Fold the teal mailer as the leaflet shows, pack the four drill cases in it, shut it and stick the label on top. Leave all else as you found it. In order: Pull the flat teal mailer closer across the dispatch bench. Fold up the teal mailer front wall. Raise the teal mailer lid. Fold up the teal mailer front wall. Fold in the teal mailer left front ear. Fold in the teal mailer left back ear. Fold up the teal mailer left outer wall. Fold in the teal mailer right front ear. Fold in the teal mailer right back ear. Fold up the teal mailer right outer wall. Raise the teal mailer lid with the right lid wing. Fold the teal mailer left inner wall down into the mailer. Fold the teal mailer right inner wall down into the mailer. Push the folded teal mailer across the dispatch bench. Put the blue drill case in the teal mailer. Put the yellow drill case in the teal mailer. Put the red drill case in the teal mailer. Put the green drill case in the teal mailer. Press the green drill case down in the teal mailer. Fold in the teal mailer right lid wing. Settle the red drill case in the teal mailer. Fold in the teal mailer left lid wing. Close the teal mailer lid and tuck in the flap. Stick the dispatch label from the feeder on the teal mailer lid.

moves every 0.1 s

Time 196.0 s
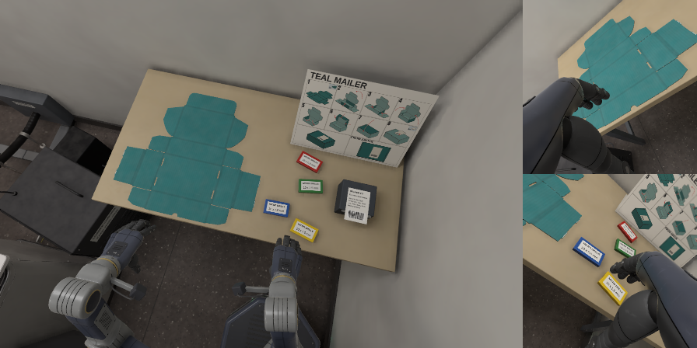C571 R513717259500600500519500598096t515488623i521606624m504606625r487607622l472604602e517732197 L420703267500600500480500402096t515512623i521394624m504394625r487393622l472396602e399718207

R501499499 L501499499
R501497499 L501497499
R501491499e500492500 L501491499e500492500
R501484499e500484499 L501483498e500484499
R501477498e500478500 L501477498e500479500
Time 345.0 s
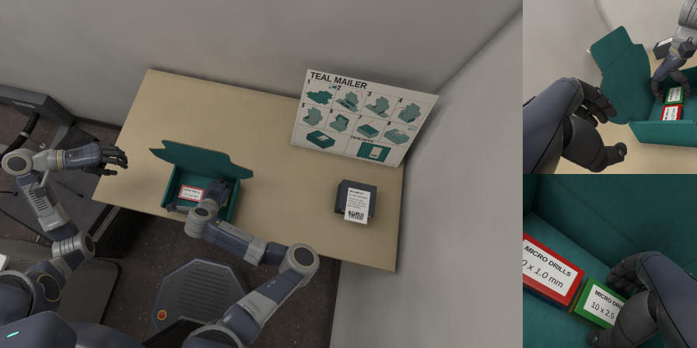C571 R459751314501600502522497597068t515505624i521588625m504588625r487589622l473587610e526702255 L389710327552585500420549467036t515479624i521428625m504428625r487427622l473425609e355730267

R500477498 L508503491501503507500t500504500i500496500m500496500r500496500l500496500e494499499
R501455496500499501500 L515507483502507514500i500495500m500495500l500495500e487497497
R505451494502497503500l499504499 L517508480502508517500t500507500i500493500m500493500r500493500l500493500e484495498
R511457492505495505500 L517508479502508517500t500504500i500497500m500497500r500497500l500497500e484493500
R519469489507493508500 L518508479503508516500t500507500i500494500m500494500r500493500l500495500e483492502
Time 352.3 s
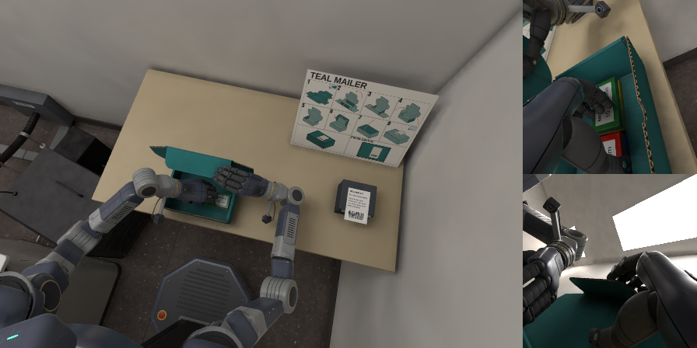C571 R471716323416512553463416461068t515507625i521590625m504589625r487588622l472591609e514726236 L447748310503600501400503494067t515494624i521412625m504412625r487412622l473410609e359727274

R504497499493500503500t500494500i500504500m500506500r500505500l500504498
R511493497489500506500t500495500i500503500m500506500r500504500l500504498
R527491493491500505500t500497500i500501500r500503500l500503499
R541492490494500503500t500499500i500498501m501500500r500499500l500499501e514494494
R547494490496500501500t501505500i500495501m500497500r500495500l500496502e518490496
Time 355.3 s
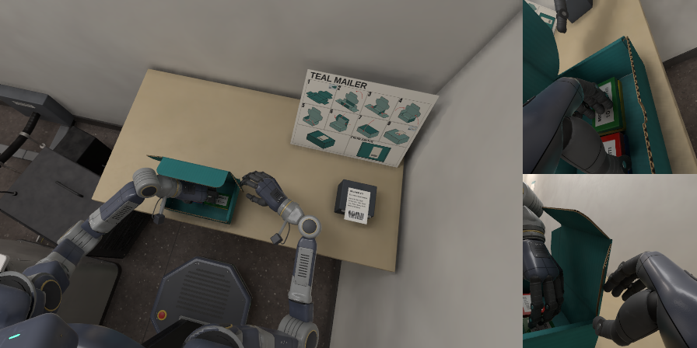C571 R487723314432566531465433566035t515522624i520571625m504572625r487573622l473575609e525723209 L447748310502600501400503494067t515494624i521412625m504412625r487412622l473410609e359727274

R471499499e496503500
R475500503i501503501e497502504
R485501502i502503501 Lm499495502
R494500501i501503501
Ri501502500
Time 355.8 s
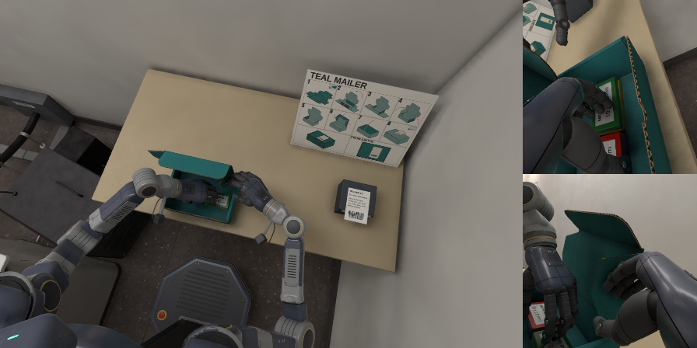C571 R477722314431566530465433566035t515522624i522572626m504571625r487573622l473575609e524724209 L447748310502600501400503494067t515494624i521412625m504412625r487412622l473410609e359727274

Rm500502500
R502501500i500502500
R516501497
R530502493
R529503487e503497489
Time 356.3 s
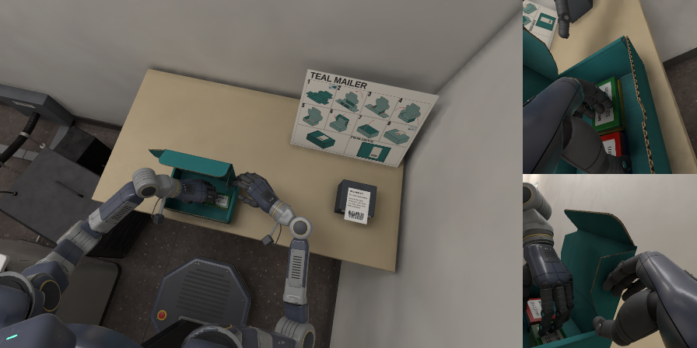C571 R484723313431566530464433566037t515522624i522574626m504573625r487573622l473575609e524723208 L447748310503600501400503494068t515494624i521412625m504411625r487412622l473410609e359727274

R520504480t500499500 Lm499496502
R506505468500500499500i499499500
R492506460499499497500t500497500i499501500m500502500r500503500l500502500e480508467 L498504499
R480504473498496492500 L496491495
R473503492497493486500t500496500i500503500m500504500r500504500l500504500 L494475490e497491513
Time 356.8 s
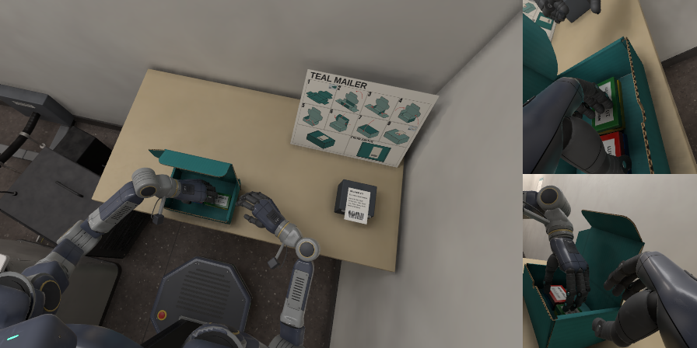C571 R486725298433569529462435566040t515520624i521575626m504574625r487575622l473576609e519725195 L447747310502600501400502494068t515494624i521412625m503410626r487412622l473410609e359726275

R470502502496492484500 L492461485m501501499
R469501504496493484500t500497500i500503500m500503500r500503500l500503500 L488457482m501504498
R469501504497493484500t500497500i500503500m500503500r500503500l500503500 L474467488
R469501504497493484500t500497500i500503500m500503500r500503500l500503500e525478533 L459480498
R469501505497493484500t500496500i500504500m500504500r500504500l500504500e524476539 L451489505
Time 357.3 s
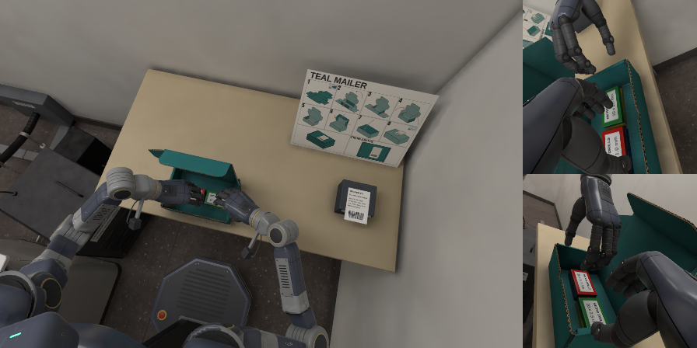C571 R469728299457589514433458562050t515515624i521579626m504580625r487580622l473582609e533716208 L435728304500600501400500494068t515494624i521412625m504411625r487412622l473410609e354723277

R469502506497493484500t500496500e519477544 L448495509499500500500t500498500i500502500m500503500r500502500l500502501
R470503505497493485500t500496500i500504500m500504500r500504500l500503500e512476549 L449496515498499496500t501494500i500504500m500501500
R470503505497493485500t500496500i500503500r500503500l500503500 L453495519497498491500t500497500i500505500m500503500r500502500l500505500
R470503505497494484500t500496500i500504500m500504500r500504500l500504500 L461495522496496488500t500496500i500504500m500505500r500504500
R471505506497494485500t500496500i500504500m500503500r500504500l500503500 L469495524495495485500t500495500i500506500r500504500l500503499
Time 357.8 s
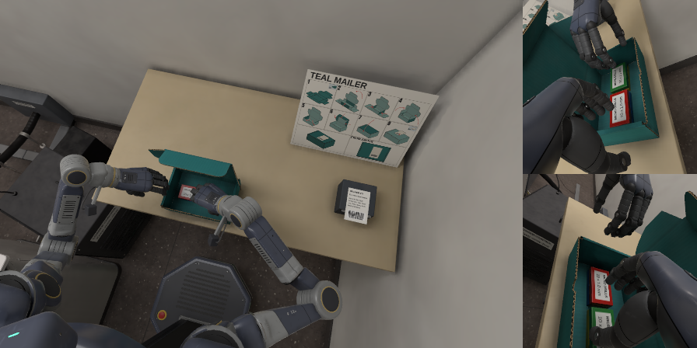C571 R454730302485599503417486553062t515509624i521585626m504585625r487585622l472588609e538702237 L410725313513599497401513490059t515490624i521417625m504415625r487415622l473415609e345726266

R477515510498494487500m500503500l501500500 L473496524495495484500m500505500r500505500l500504500
R484526513499496490500l500501500 L475496524496495484500t500496500i500505500m500505500r500505500l500506500
R493532514499498495500e487503516 L477496524496495484500t500496500i500504500m500505500r500505500l500506500
R500533514e492509504 L480496524495494484500t500496500i500504500m500505500r500505500l500505500
R503528509e494511498 L485497526496493485500t500496500i500504500m500505500r500506500l500504500
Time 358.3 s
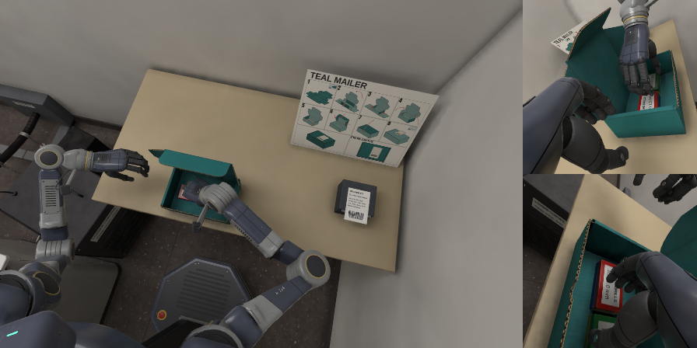C571 R447744310500600499412501548067t515506624i521588626m504588625r487588622l472591609e531700251 L398723327544589490412541478044t515483624i521425625m504423625r487422622l473423609e344726264

R502521502 L491498528497492485500t500496500m500504500
R501510500501500500500 L498500529497491486500t500494499i500502500m500501500
L504501530497491486500t501484497i500508499m500504499e504499507
R501507499i500501500m500501501 L507502532497490486500t500497500i500501500m500501500
L511503530497490487500t499505501i500498500
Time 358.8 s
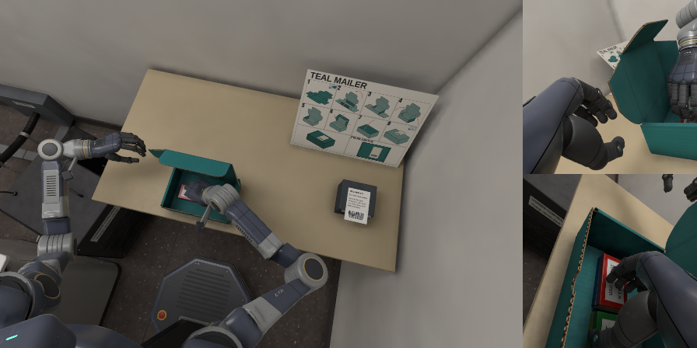C571 R447748311498600501412498548066t515506624i521587625m504587625r487588622l472591609e530702250 L398722344568573495432562461026t516471623i521432624m504429625r487427622l473425609e346726268

Rm500502501 L524502517498493491500i500496501
Ri500502500 L533501504
Rm500503501 L524501499500499499500
Ri500503500
Rm500503501
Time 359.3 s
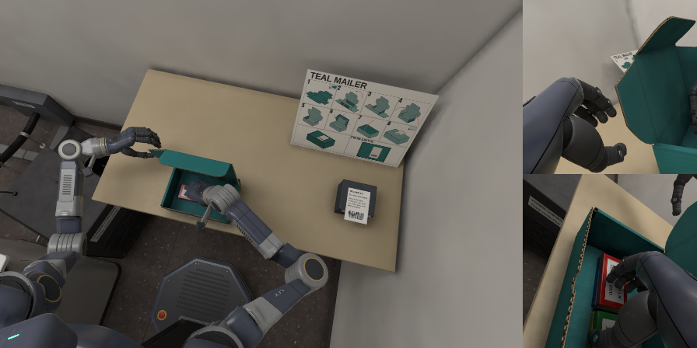C571 R447748311498600501412498548067t515506624i521588625m504587625r487588622l472591609e530702250 L409723349575566498440566456036t515479624i521427625m504428625r487427622l473425609e351728268

hold
hold
Rm499503502
L501500500
Rm499504502
Ri499502500
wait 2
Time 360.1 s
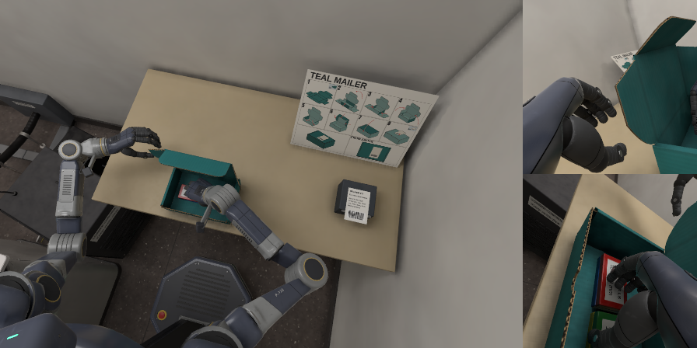C571 R447748311498600502412498548067t515506624i521589625m504587625r487588622l472591609e530702250 L409723349575566498440566456036t515479624i521427625m504428625r487427622l473425609e351728268

Rm499505502 L499500488
L498500475
Ri501500500m499506502 L499500470500501500500
Ri501499500 L501501470
L506502471e508510476
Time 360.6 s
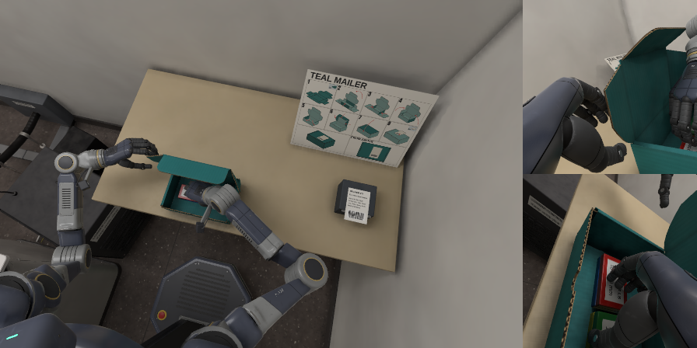C571 R447748311498600502412498548068t515506624i521590625m504587625r487588622l472591609e530702250 L408723337575566498440566456036t515479624i520428625m504428625r487427622l473425609e354733258

Rm499507502 L512501473
Ri500499500 L519500477i501499500
Rm499508502 L524500481
Ri500498500 L525500487i502498500
L523501492
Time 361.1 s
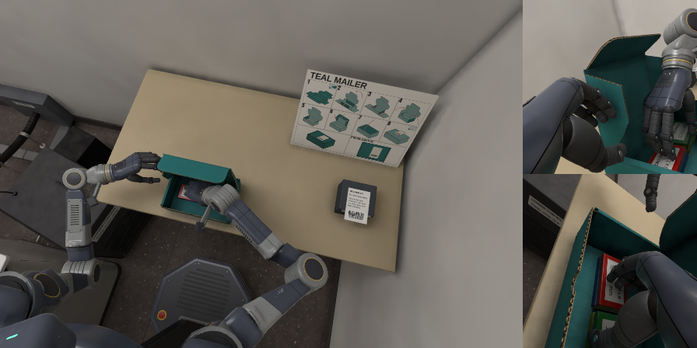C571 R447748311498600502412498548067t515506624i521589625m504587625r487588622l472591609e530702250 L418724326575566498440566456036t514479624i521429625m504428625r487427622l473425609e360737248

Rm499508502 L515501496i501497501
L505500499
Li499500500
Rm499509502 Lm500498501
L498500501m500497501
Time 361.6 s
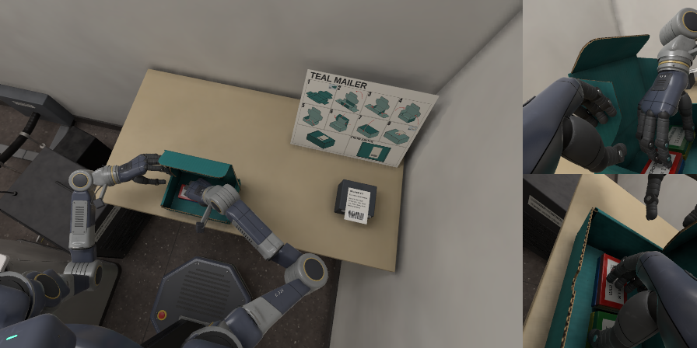C571 R447748311498600502412498548067t515506624i521588625m504587625r487588622l472591609e530702250 L422724325575566497440566456036t514479624i521427625m504429625r487427622l473425609e361737248

L484500506
L469498513
L466490519
L471480521501500500500t501503500i500497500m500498499r500497500l499497500
L482469516505502501500e477485526
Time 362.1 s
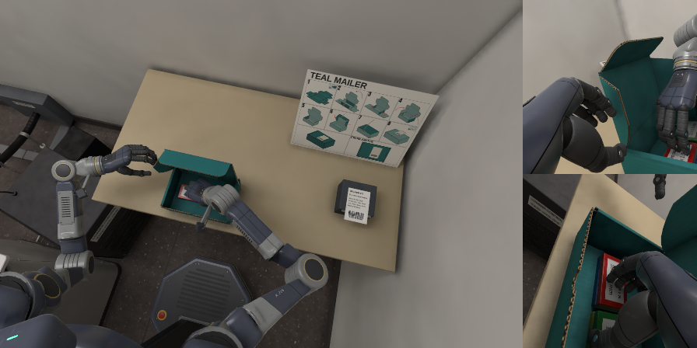C571 R447748311498600502412498548067t515506624i521587625m504588625r487588622l472591609e530702250 L408719333575566498440567456039t515480624i521427625m504426625r487426622l473424609e354734256

R501504498m499508502 L492463509509505501500t500504500i500496500m500497500r500496500l500496500
R501490493 L501467503512507502500t500505500i500495500m500495500r500495500l500495500
R501473487498501498500i500501500m500504502 L509474499514508502500
R501459482m501496500e510481503 L513477496515509502500t500507500i500493500m500493500r500493500l501496500
R504456477m501493498e514479499 L513477495516509502500t500503500i500497500m500497500r500497500l500497500
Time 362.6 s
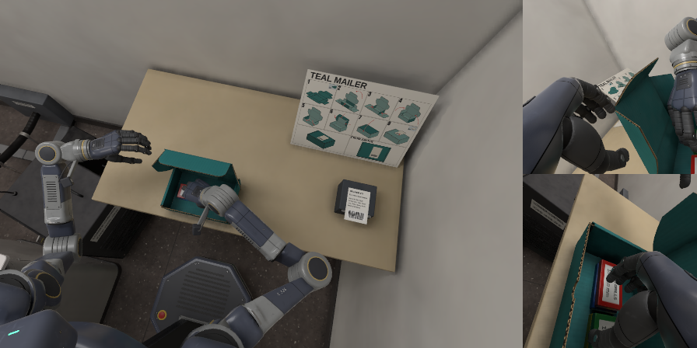C571 R448737307500600500413500549071t515506624i521588625m504595627r487588622l472591609e533698250 L409703336572569503433572481053t515487624i521419625m504419625r487419622l473417609e348727267

R521468478m500494498e518486484 L513477495516509501500t500508500i500492500m500492500r500492499l500494500
R540483481m500497499e522495466 L514478496515509501500t500503500i500497500m500497500r500497500
R550491484e521500457 L521481495513508502500t500509500i500492500m500492500r500492500l500495499
R551494487501500501500t500499500r500501500e517502454 L526485493511506501500t500506500
R545490492504499506500e511508453 L518491495507503500500
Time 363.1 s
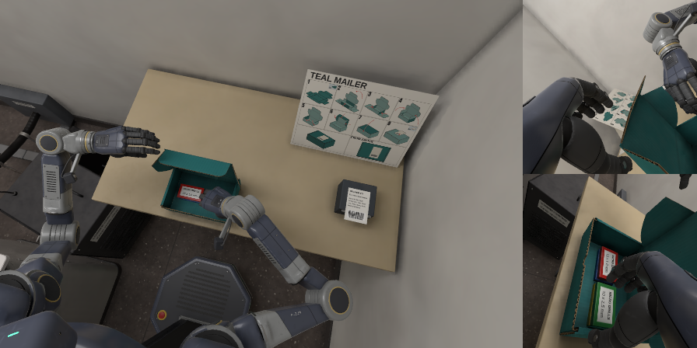C571 R468727297499600501413499549068t515506624i521588625m504589625r487588622l472591609e544695232 L419692333572569511430571512073t515497624i521409625m504409625r487409622l473410608e348721277

R537484497508497511500i500501500m500501500r500501500l500501500e503514457
R526481503510497513500t500499500r500501500 L499499499500500500500
R518481506511497513500t500498500i500502500r500502500l500501500 L498500499
R514482507511497513500i500501500m500501500
R513483507511497514500i500501500m500502500l500502499
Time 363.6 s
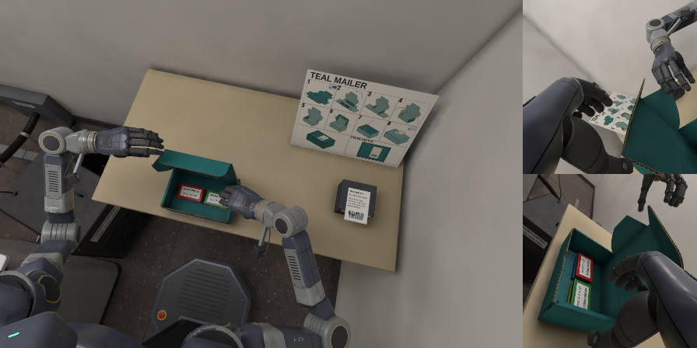C571 R481717300475595520414469541071t515504624i521590625m504589625r487591622l472592608e542704214 L421691333571569511430570513075t515498624i521408625m504408625r487408622l473409608e348721277

R513483507511497514500i500501500
R513482507511497514500t500499500r500501500
R513481508511497514500i500501500
R511481510511497514500t500498500i500501500m500501500r500501500e492509505
R504477516511497513500i500501500r500501500e496503514
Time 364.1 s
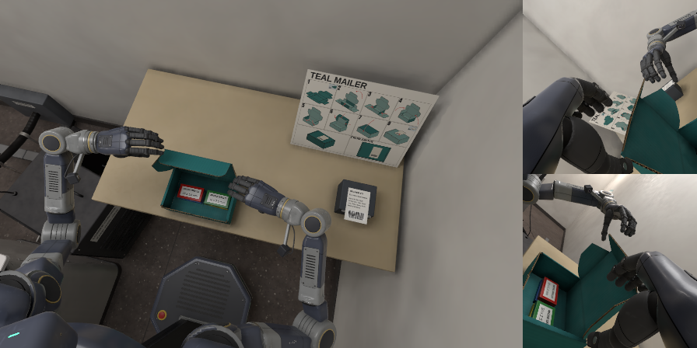C571 R488706305449578537425439526074t515502624i521591625m504591625r487592622l473593608e535713213 L421691333571569511430570513075t515498624i521408625m504408625r487408622l473409608e348721277

R497471522509498510500
R487469528505499506500
R480470530
R485481518
R494494505
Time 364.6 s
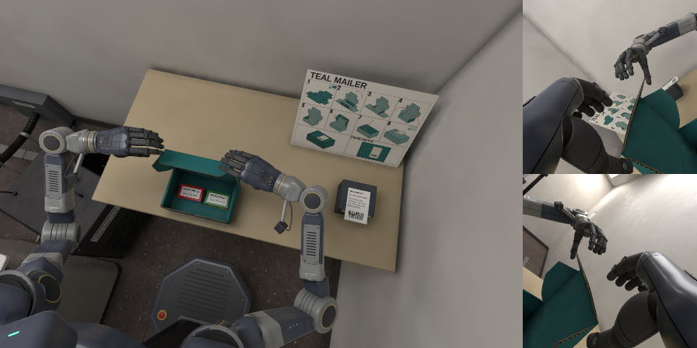C571 R482691319441569541431430518075t515502624i521592625m504592625r487592622l473593608e537708228 L421691333571569511430570513075t515498624i521408625m504408625r487408622l473409608e349721277

hold
hold
hold
hold
R490513502e497505501 L509513499
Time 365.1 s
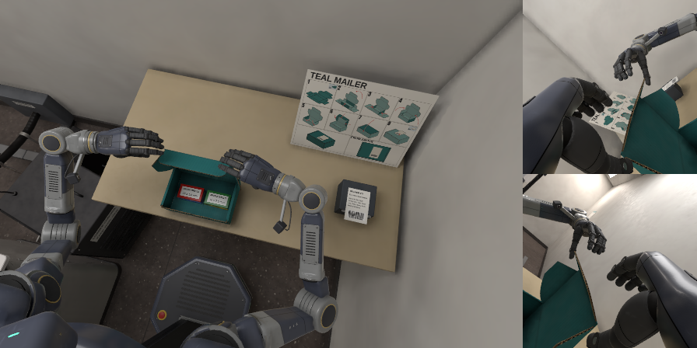C571 R481691319441569542431430519075t515502624i521592625m504592625r487592622l473593608e537708228 L421691333571569511430570513075t515498624i521408625m504408625r487408622l473409608e348721277

R481525505e492511501 L518525497
R479522505 L521523496
R480515502t500501500i500499500r500499500 L519515494t500499500r500501500l500498500
R485512494503500499500t501506500i500497500m500498500r500494500l500495502 L510512488504501499500t501493500i500503500m500502500r500506500l500503501
R492511486507500498500t501509501i500496501 L501511483507501498500t501491500i500504500
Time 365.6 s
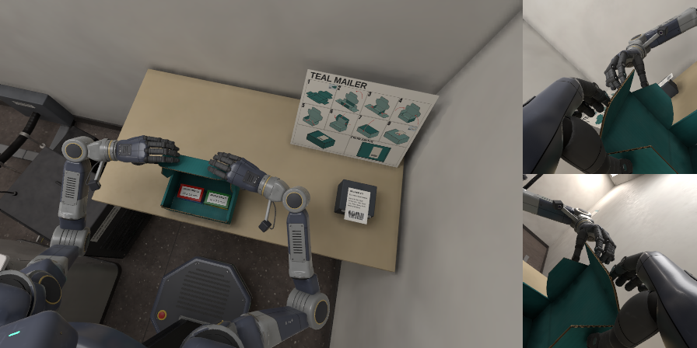C571 R472702321441569543431430517074t514502624i521590625m504591625r487590622l473592608e532714227 L430702330572568513430570516074t514497624i521409625m504408625r487410622l473409608e353727272

R496510481509500498500t501508501i500496501m500497500r500495500 L496511481508500498500m500502500l500503501
R496511481509500498500t501506500i500495500m500497500r500497500l500497500e488516479 L495511481509500498500t501492500i500505500m500504500r500504500l500503500
R496512482509500498500e487515479 L496511482509500498500i500505500m500504500r500504500l500504500
R497513483508499498500i500495500m500498500r500498500l500498499 L496512482509500498500t502493500i500505500m500504500r500504500l500504500
R497513483508499499500t502504500i500494500m500497500r500496500l500497500 L495513483508500498500t502493500i500505500m500504500r500504500l500503500
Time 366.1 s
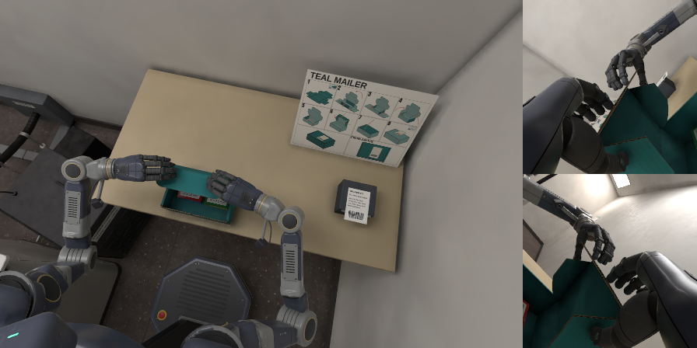C571 R470708311444563554428431505063t514510624i521587626m504588625r487584622l473586609e525723216 L427707321574563524433569527060t513489624i521414625m504414625r487417622l473416609e358734258

R498514483508500498500t502504500i500494500m500496500r500496500l500497500 L495514483508501498500i500505500m500504500r500504500l500503500
R498514483508500498500t502505500i499494500r500497500l500497500 L495515483509501498500t502494500i500505500m500503500r500504500l500503500
R497515484509500498500t502505500i499494500m500497500r500497500l500497500 L496515484509500498500t502496500i500503500r500502500
R497515485509500498500m500497500r500497500l500497500 L496515485508500498500t501500500i500501500m500499500r500499500l500499500
R497516486508500498500t502505500m500497500r500497500e474510485 L496516486508501498500t500502500i500499500m500499500r500498500l500498500
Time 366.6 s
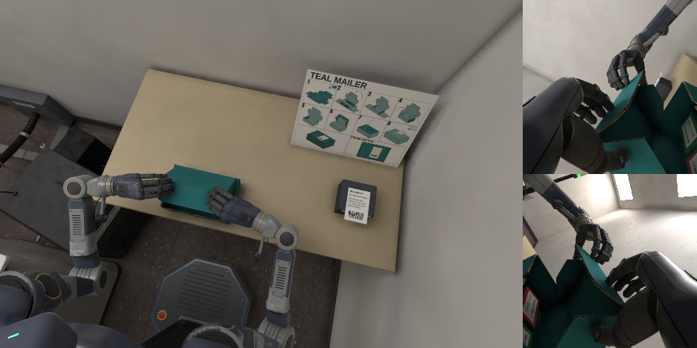C571 R469715303446554565426434494055t514513624i521583626m504582625r487579622l473581609e509733205 L425715313577555534436566538054t513486624i521417625m504417625r487421622l473419609e366739243

R497517487508499498500t502505500i500495500r500497500l500498500 L497517487509500498500r500498500
R497516488507499498500t501504500 L498516488508500498500
R498510493504500498500t501502500i500497500 L499509493
Rt501501500 L500503497501501500500t501499500
Rt501500500 Lt501498500i500501500
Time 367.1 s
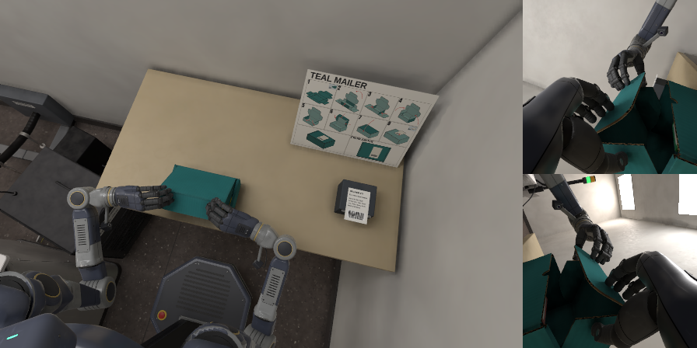C571 R468721298447548570424437486052t514514624i521581626m504581625r487576622l473579609e498736200 L424721309578548539438563546057t512489624i521416625m504417625r487419622l473417609e373740235

hold
Rt501500500i500499500 L500499499500500500500t502498500
R501500499 L499499500t502500500i500498500m500497500r500497500l500497500
R509493498m500499500 L490493502t502502500i500496500m500496500r500495500l500495500
R520486495t500499500i500501500m500501500r500501500l500501500 L479486504t502501500i500498500m500498500r500497500l500498500
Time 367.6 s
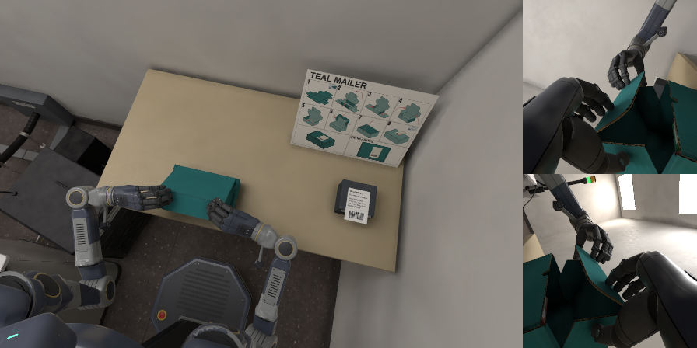C571 R469720298448549570424437487053t514513624i521582626m504581625r487576622l473579609e500736200 L422720309578548539438563546060t513489624i521415625m504414625r487417622l473414609e372740236

R532485492t500497500i500502500m500503500r500503500l500503500 L469485506t501504500i500497500m500498500r500496500l500497500
R540487490t499496500i500503500m500505500r500504500l500504500e526489496 L460487508t500504500m500498500r500496500l500499500
R544488489t500494500i500504500m500505500r500506500l500506500e527487495 L456488510l500499500
R542489489t500494500i500504500m500504500r500510500l500507500e525487496 L456489509t501502500l500498499e474494517
R527493493t501496500e516492498 L471494505l500498500
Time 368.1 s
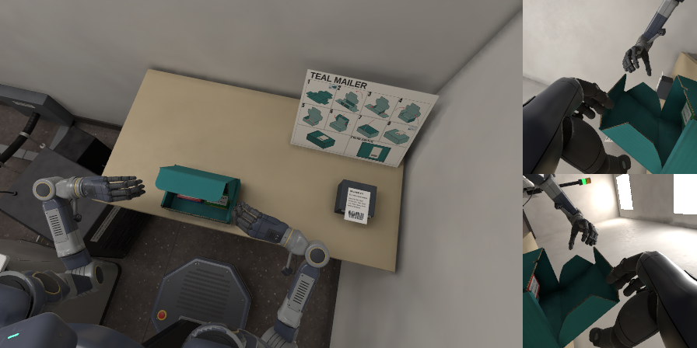C571 R489714294448549570424437487064t514508624i521587626m504586625r487582622l473585609e513729198 L403713314578548539438563546066t514493624i521412625m504412625r487412622l473412609e361738245

Re505497500 L490498501
Rl500501500
R499500499l500502500
Ll500499500
hold
